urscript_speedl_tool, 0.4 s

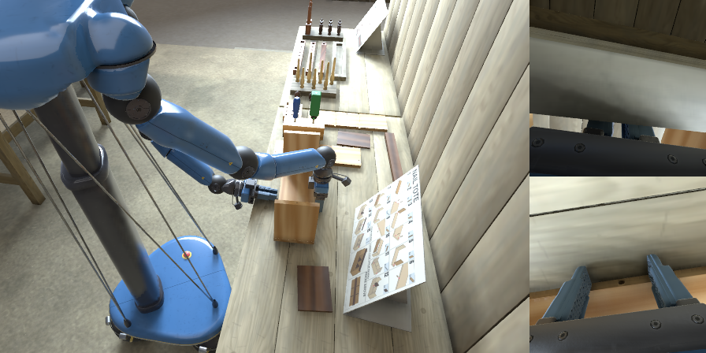R 201 977 875, 1 100 1, -12 1 -99, 70. L 30 974 906, 98 14 -12, 12 0 99, 16. Base. Camera 993, 0 69 72, 100 1 0

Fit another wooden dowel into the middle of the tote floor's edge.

speedl(in_tool([0.030, -0.005, -0.011, 0.01, 0.07, 0.00]), a=5) # right
rq_move(65) # right
speedl(in_tool([0.017, 0.002, -0.049, 0.01, 0.04, 0.00]), a=5) # left
rq_move(211) # left
set_base([0.000, 0.000, 0.000])
